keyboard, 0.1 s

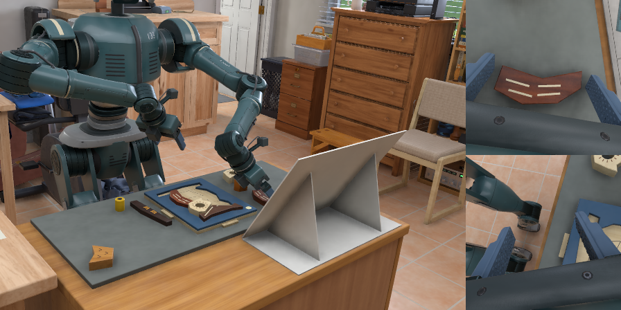R -150 484 1377, 26 76 60, 92 0 -39, 73. L 139 598 1316, 57 78 25, 42 -1 -91, 110. Base. Camera 633, 2 35 94, 100 -7 0

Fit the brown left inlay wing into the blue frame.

L> x40
